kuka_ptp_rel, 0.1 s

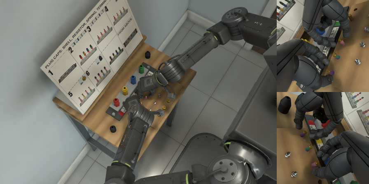R joints 47 30 -83 104 24 -56 46, 452 -3 37, 0 0 -100, 80 59 0, 20, tips 13 23 105, 20 55 105, 5 56 105, -8 34 55, -18 33 50. L joints 57 42 -95 109 26 -47 54, 450 70 37, 0 0 -100, -81 58 0, 20, tips 12 -23 104, 20 -55 105, 6 -56 105, -9 -34 55, -18 -33 50. Torso joints 792. Base. Camera 187 399 1189, 24 -32 -92, -83 -56 -2

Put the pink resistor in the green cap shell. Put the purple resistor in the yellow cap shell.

R: PTP_REL {A1 -0.12, A2 -0.06, A3 -0.02, A4 -0.22, A5 -0.11, A6 0.18, A7 -0.02}
R: GRIP(20.8)
L: PTP_REL {A1 -0.14, A2 -0.05, A3 0.02, A4 -0.15, A5 -0.11, A6 0.10, A7 -0.01}
L: GRIP(19.6)
